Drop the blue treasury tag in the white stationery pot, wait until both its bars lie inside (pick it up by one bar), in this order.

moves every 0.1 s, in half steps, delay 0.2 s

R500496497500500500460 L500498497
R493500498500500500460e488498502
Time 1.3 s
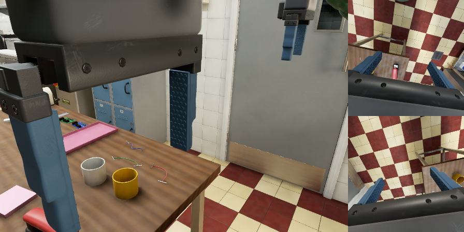C521 R573522399500600500440500420110e682521429 L492530290500600500440500420110e458526180

R483506501500500500460e486486501 Le499502506
R461514506500498500460e476472502
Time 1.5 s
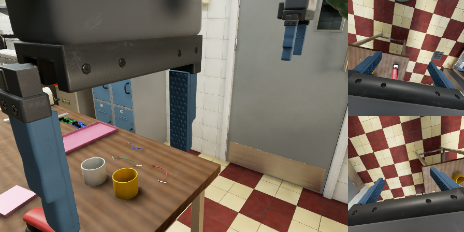C521 R573522399500600500440500420101e682521429 L492530290500600500440500420110e458525180

R442524511500496500470e461472503
R420532516501496502500e443466503
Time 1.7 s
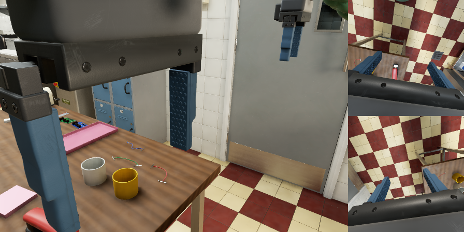C521 R569524400500600500440500420062e681518429 L492530290500600500440500420110e458525180

R407542519501496502500e426484504
R400544523501496502500e413504504 L502498496
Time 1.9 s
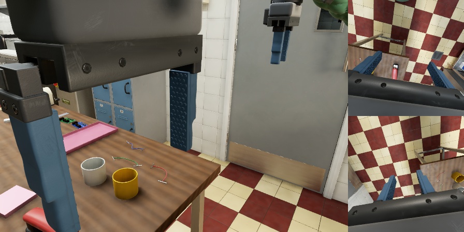C521 R561527402501600500441500419050e677514430 L492530290500600500440500420110e458525180

R397546522500494500500e402518503
R398546524e405520500
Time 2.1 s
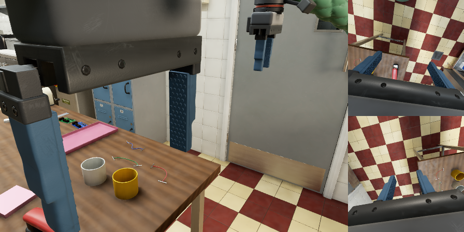C521 R551532404500600500442500418050e669514430 L492530290500600500440500420110e458525180

R400544523501496502500e404518496 Le499508506
R400544523501496502500e407518493
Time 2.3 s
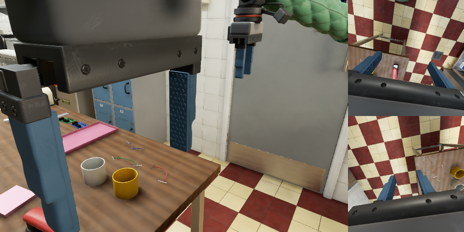C521 R543536406501600499444500417050e664515430 L492530290500600500440500420110e458525180

R398548521501494502500e403522489
R397542522
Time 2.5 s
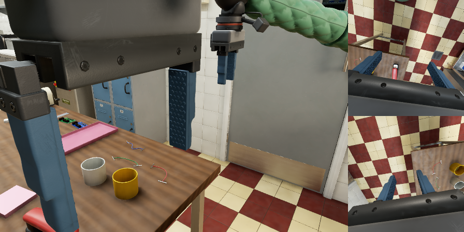C521 R530542409501600499445500416050e651517429 L492530290500600500440500420110e458525180

R398548524501494502500
R398542524
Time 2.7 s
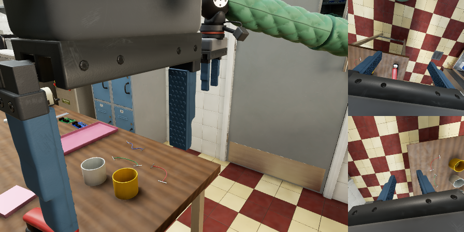C521 R520547412501600499446500416050e642518428 L492531290500600500440500420110e458526180

R401546521501496502500
R402548523501496502500e399520471
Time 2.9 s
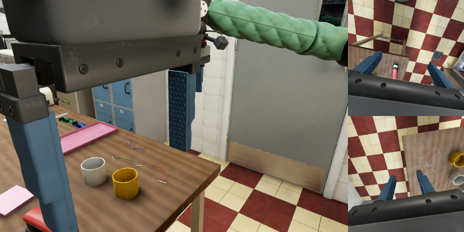C521 R509552414501600499448500415050e633520426 L492530290500600500440500420110e458526180

R404556522501494502500e401518467
R413566520501494502500
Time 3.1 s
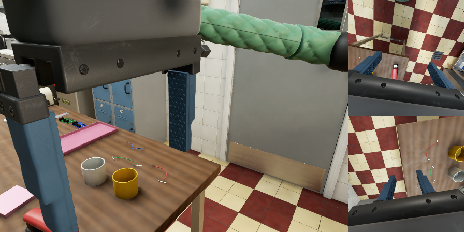C521 R499557417501600499449500414050e624522424 L492530290500600500440500420110e458526180

R419578517
R431586517501496502500
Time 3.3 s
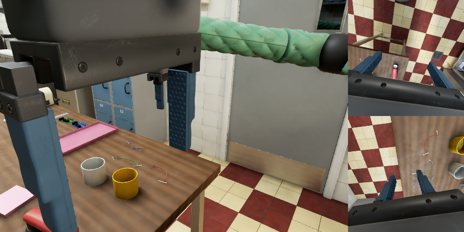C521 R490564419501600499451500413050e616523421 L492530290500600500440500420110e458525180

R445594514501496502500
R459590510
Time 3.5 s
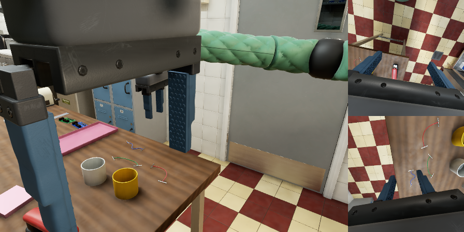C521 R482572421501600500452500412050e609527418 L492530290500600500440500420110e458525180

R474578506e459540475
R485560504e471530480
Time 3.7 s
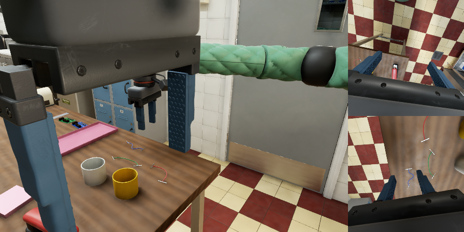C521 R477582422501600500453500412050e604532415 L492530290500600500440500420110e458525180

R494540502
R498522501
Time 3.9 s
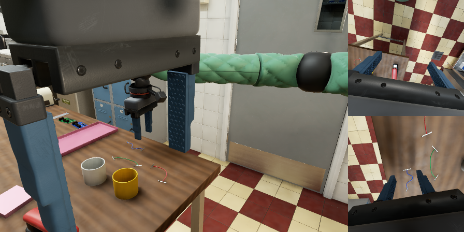C521 R475589422501600500453500412050e602534414 L492530290500600500440500420110e458525180

hold
R502500499
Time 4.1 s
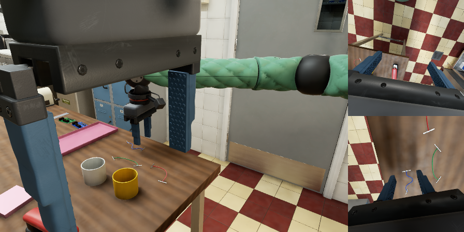C521 R475592422501600500453500412050e602535414 L492530290500600500440500420110e458525180

hold
hold
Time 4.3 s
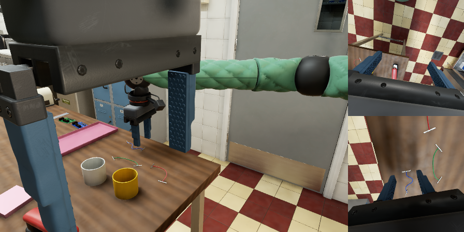C521 R474592423501600500453500412050e602535413 L492530290500600500440500420110e458525180

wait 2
R506494501
hold
R506494501
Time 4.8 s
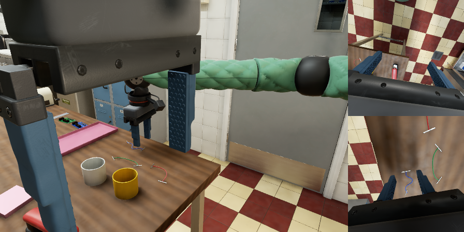C521 R474592422500600500453500412050e602535414 L492530290500600500440500420110e458525180

hold
hold
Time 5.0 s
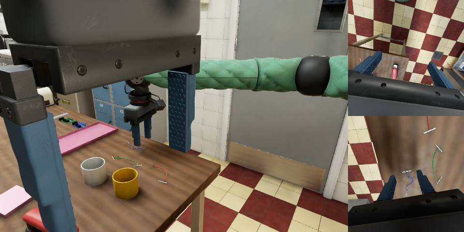C521 R475592423500600500453500412050e602535414 L492530290500600500440500420110e458525180

R502498499501500502486
R502500499
R502504499
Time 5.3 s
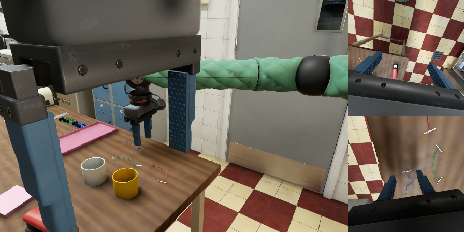C521 R475592423500600500453500412050e602535414 L492530290500600500440500420110e458525180

R502508499500502500500
R502508499
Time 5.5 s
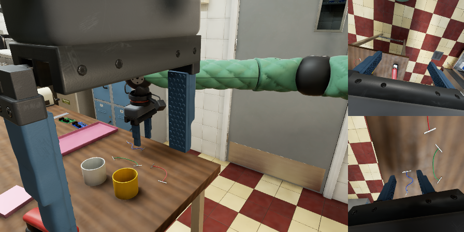C521 R475592422500600501453501412038e602536414 L492530290500600500440500420110e458525180

R502508499498502501500
R503508500498502501500
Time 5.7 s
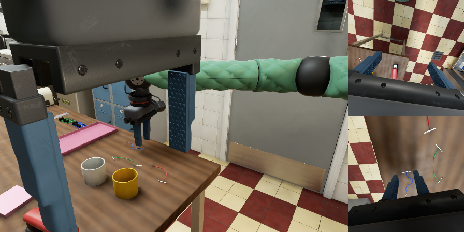C521 R475593422500600501453501412036e602536414 L492530290500600500440500420110e458525180

R503508500500502500500
R502506499500502500500
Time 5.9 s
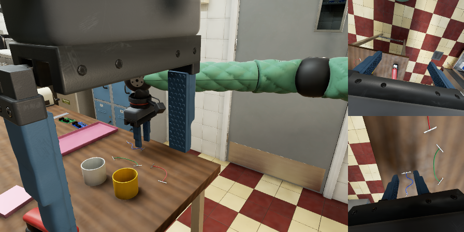C521 R475594422500600500452500412036e602537414 L492530290500600500440500420110e458525180

R502506499
R503508500
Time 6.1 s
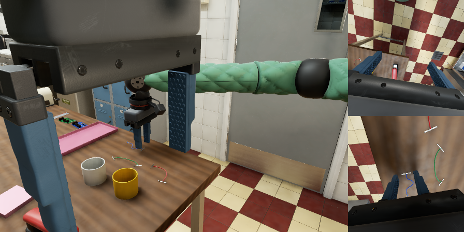C521 R475595422500600500452500413036e602537414 L492530290500600500440500420110e458525180

R503508500
R503506500
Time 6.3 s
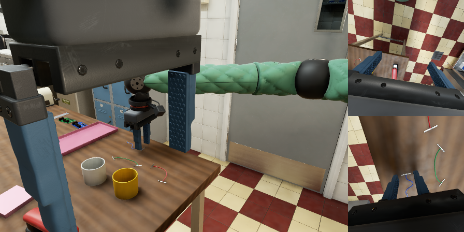C521 R475597422500600500451500413036e602538413 L492530290500600500440500420110e458525180

R503504500
R503504500
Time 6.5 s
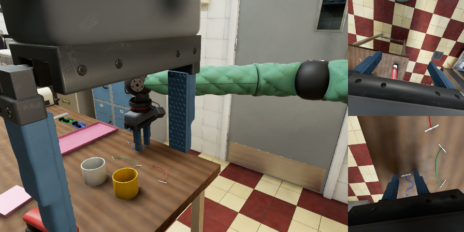C521 R475598422500600500451500413036e602539413 L492530290500600500440500420110e458525180

R502506499
R502506499
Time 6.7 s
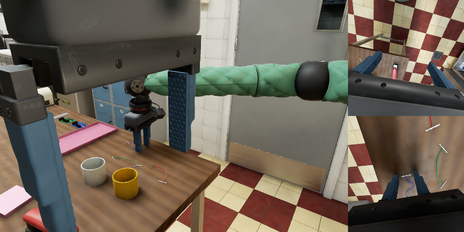C521 R475598422500600500451500413036e602539413 L492530290500600500440500420110e458525180

R503504500
R503496500
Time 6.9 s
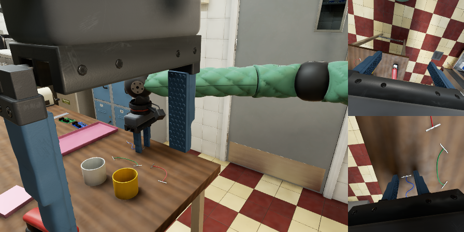C521 R474599422500600500451500413036e602540413 L492530290500600500440500420110e458525180

hold
hold
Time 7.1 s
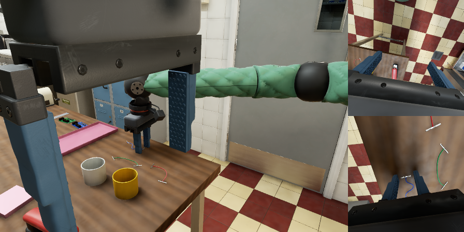C521 R474599422500600500451500413036e602540413 L492530290500600500440500420110e458525180

R504498499
hold
hold
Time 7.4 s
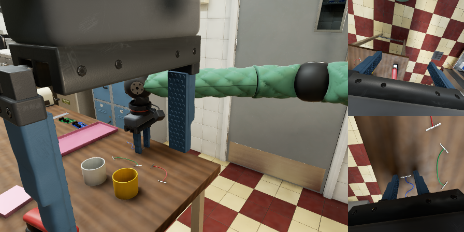C521 R474599422500600500451500413036e602540413 L492530290500600500440500420110e458525180

R503498500500500500487
R503500500
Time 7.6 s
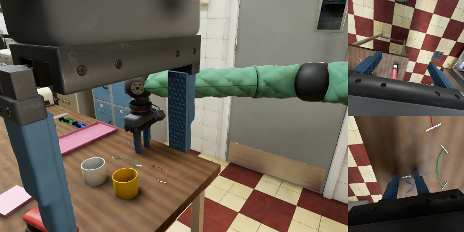C521 R475599422500600500451500413036e602540413 L492530290500600500440500420110e458525180

hold
hold
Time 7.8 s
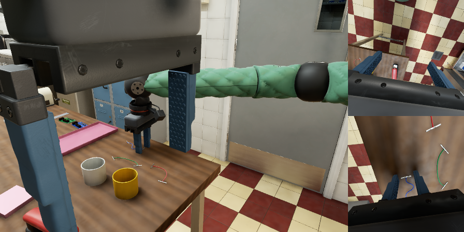C521 R475599422500600500451500413025e602540413 L492530290500600500440500420110e458525180

hold
R495486507
R484472515
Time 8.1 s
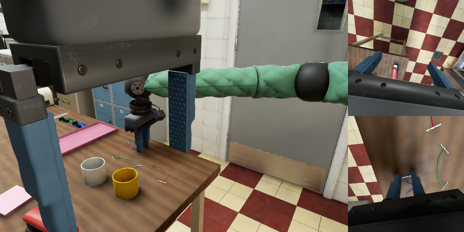C521 R475599422500600500451500413025e602540413 L492530290500600500440500420110e458525180

R467450529
R456436538
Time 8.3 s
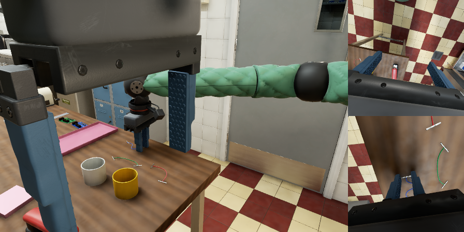C521 R474598423500600500451500413025e601539413 L492530290500600500440500420110e458525180

R447424543
R453424541
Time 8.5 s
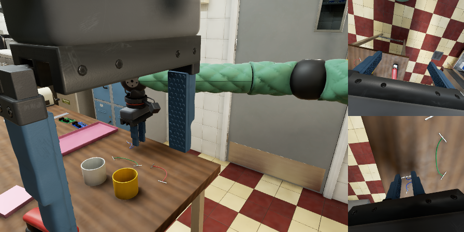C521 R468591428500600500451500413024e594535409 L492530290500600500440500420110e458525180

R466418531501502502500
R483418517e450458464
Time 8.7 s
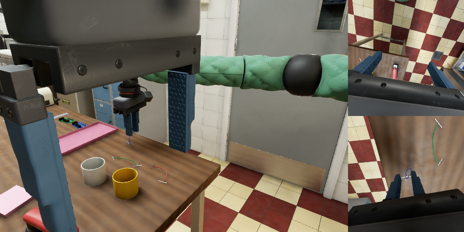C521 R463584432500600499451500413024e588531405 L492530290500600500440500420110e458525180

R495414497e464458475
R498414478e467464478
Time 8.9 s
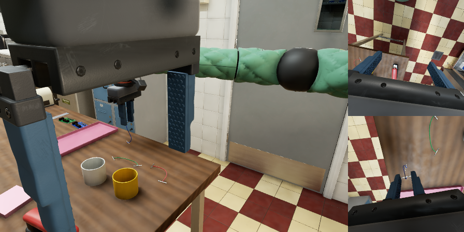C521 R460576434500600500450500413024e585527403 L492530290500600500440500420110e458525180

R494430461e468472477
R490444446
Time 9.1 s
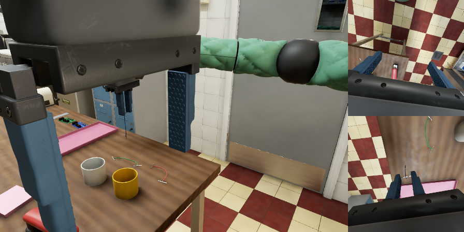C521 R460568432500600500450500413024e584522403 L492530289500600500440500420110e458525180

R486462432
R484474420
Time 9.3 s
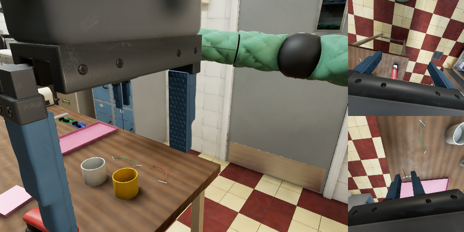C521 R459562427499600500450500413024e584519403 L492530289500600500440500420110e458525180

R484484417
R484488415
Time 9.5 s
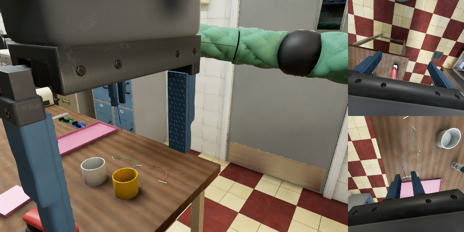C521 R457559419500600500450500413024e583519402 L492530289500600500440500420110e458525180

R484494415e467504473
R484496415
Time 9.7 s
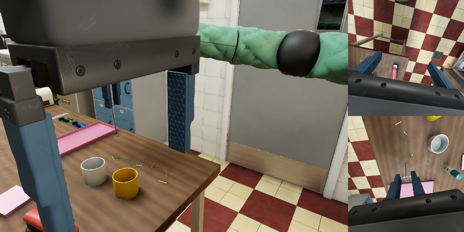C521 R455558413500600500450500413024e582519401 L492530290500600500440500420110e458525180

R484496415
R483496416
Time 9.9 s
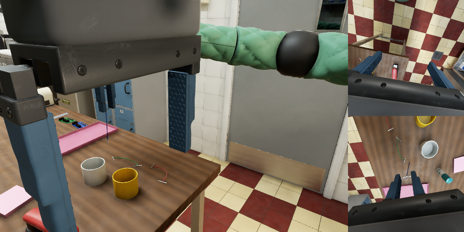C521 R453558404500600501450500413024e581519400 L492530290500600500440500420110e458525180

R486498426
R489498436
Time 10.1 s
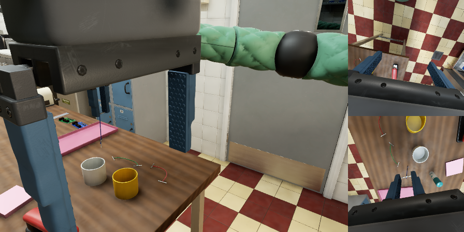C521 R451558393500600500450500413024e577519398 L492530289500600500440500420110e458525180

R493498454e471502474
R497496468
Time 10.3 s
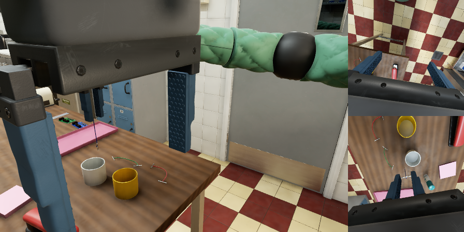C521 R450558388500600500450500413024e576520397 L492530289500600500440500420110e458525180

R499496483
hold
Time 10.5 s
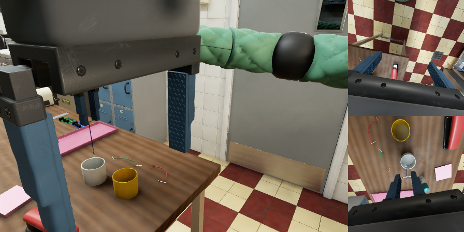C521 R449558383500600500450500413024e575519395 L492530290500600500440500420110e458525180

hold
hold
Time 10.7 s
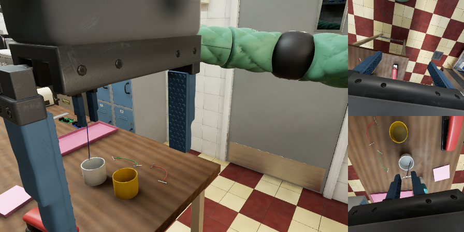C521 R448558382500600500450500413024e574519395 L492530290500600500440500420110e458525180

hold
hold
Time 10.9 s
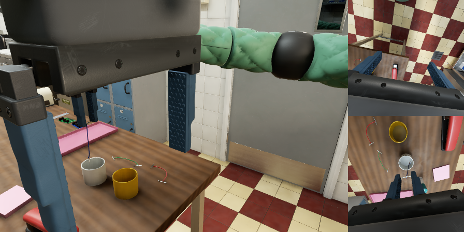C521 R448558382500600500450500413024e574519395 L492530290500600500440500420110e458525180

hold
hold
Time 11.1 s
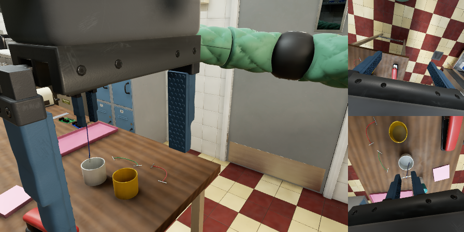C521 R448558382500600500450500413024e574519395 L492530289500600500440500420110e458525180

R504504502
R504512502
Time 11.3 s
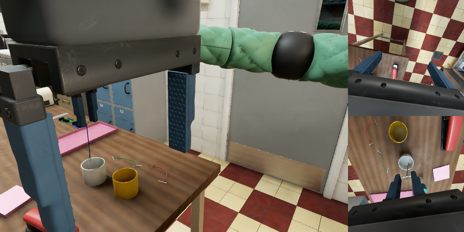C521 R448558382500600500450500413024e574519395 L492530289500600500440500420110e458525180

R504526502
R504536502
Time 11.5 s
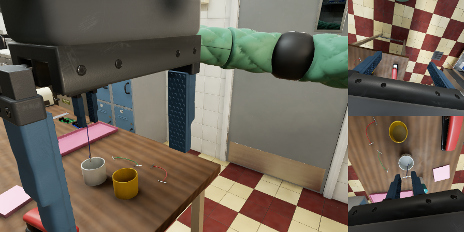C521 R448560382500600500450500413024e574520395 L492530290500600500440500420110e458525180

R503544500
R501544502
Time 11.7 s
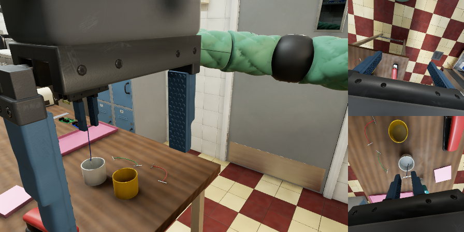C521 R448564383500600500450500413024e575522395 L492530290500600500440500420110e458525180

R498548501
R498548504
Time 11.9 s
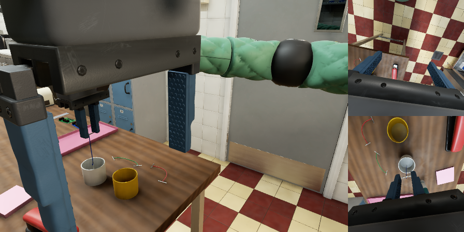C521 R448568383500600500450500413024e575525395 L492530290500600500440500420110e458525180

R497546503500500500500e482526481
R500546503e480522482
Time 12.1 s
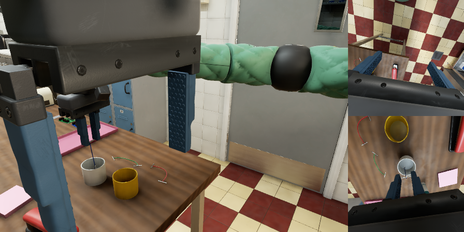C521 R448572383500600500450500413024e575527395 L492530290500600500440500420110e458525180

R503546500
R503540500
